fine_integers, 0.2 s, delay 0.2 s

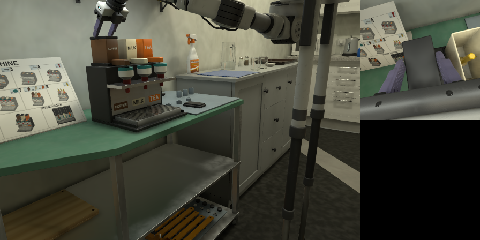R 768 497 1150, 65 0 -76, -1 -100 0, 57. Base. Camera -131 1164 1103, 60 -75 -27, -79 -62 -3
76828,49734,115007,29420,-93,10951,5670,0,0,0

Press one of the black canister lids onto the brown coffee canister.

76943,49752,115621,29489,-78,10688,4669,-7,-2,0
